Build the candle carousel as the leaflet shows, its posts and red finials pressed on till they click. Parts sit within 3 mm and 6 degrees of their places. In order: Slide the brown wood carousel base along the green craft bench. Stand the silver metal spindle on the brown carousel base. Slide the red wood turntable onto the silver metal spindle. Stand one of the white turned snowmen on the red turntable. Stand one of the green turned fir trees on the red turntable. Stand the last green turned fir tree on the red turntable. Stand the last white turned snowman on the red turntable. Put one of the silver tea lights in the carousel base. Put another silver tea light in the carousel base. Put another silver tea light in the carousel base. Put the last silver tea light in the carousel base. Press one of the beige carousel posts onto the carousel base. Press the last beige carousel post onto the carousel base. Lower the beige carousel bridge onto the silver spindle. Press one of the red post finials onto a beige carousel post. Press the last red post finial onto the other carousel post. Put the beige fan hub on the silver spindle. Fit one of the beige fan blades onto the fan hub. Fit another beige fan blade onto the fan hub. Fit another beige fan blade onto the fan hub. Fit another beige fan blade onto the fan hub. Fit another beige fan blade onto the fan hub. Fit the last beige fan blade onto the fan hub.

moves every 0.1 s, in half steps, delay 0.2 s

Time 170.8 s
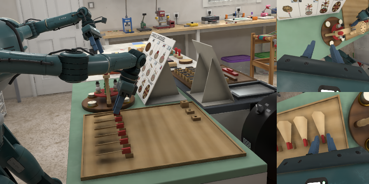C517 R471605524457590493486501599024e450546468 L450561628532582453467463413048e359532657

hold
hold
hold
hold
hold
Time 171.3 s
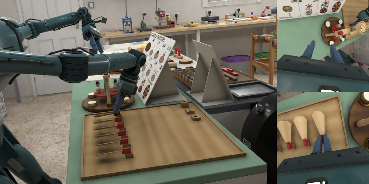C517 R471605524457590493486501599007e450546468 L450561628532582453467463413048e359532657

hold
R500498500
R500494500
R500478500
R500460500500502500500
R501436503500516500500
R500418504499534502500
R499408506501552503500
